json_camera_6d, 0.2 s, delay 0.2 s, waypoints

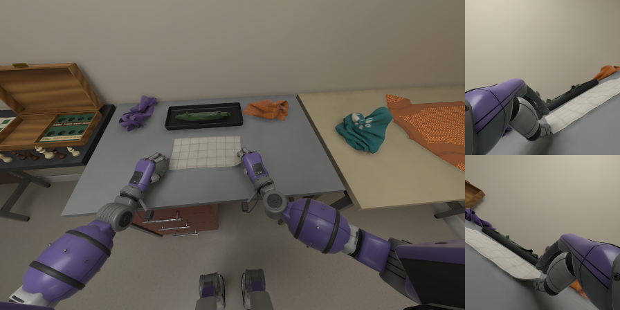R 37 17 611, -27 -17 95, -19 -96 -23, 16, tips 15 31 124, 24 63 125, 7 63 126, -10 40 66. L -259 37 597, 25 -20 95, -7 97 22, 16, tips 15 -31 124, 24 -62 125, 6 -62 125, -10 -40 66. Base. Head -5 55. Camera 1341, 0 -57 -82
{"right": {"position": [0.037, 0.017, 0.611], "rotation": [-0.945, 0.242, -0.221, -0.192, -0.955, -0.225], "gripper": 0.016, "thumb": [0.015, 0.031, 0.124], "index": [0.024, 0.063, 0.125], "middle": [0.007, 0.063, 0.126], "ring": [-0.010, 0.040, 0.066]}, "left": {"position": [-0.259, 0.037, 0.597], "rotation": [0.965, 0.126, -0.232, -0.075, 0.973, 0.220], "gripper": 0.016, "thumb": [0.015, -0.031, 0.124], "index": [0.024, -0.062, 0.125], "middle": [0.006, -0.062, 0.125], "ring": [-0.010, -0.040, 0.066]}, "base": [0.000, 0.000, 0.000], "head": [-0.086, 0.958]}

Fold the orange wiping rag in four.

{"right": {"position": [0.067, 0.030, 0.578], "rotation": [-0.944, 0.243, -0.224, -0.194, -0.956, -0.221], "gripper": 0.016, "thumb": [0.015, 0.032, 0.124], "index": [0.024, 0.064, 0.125], "middle": [0.007, 0.063, 0.126], "ring": [-0.010, 0.039, 0.066]}, "left": {"position": [-0.279, 0.050, 0.564], "rotation": [0.964, 0.124, -0.234, -0.074, 0.975, 0.211], "gripper": 0.016, "thumb": [0.015, -0.031, 0.125], "index": [0.024, -0.062, 0.125], "middle": [0.006, -0.063, 0.125], "ring": [-0.010, -0.040, 0.066]}, "base": [0.000, 0.000, 0.000], "head": [-0.086, 0.958]}
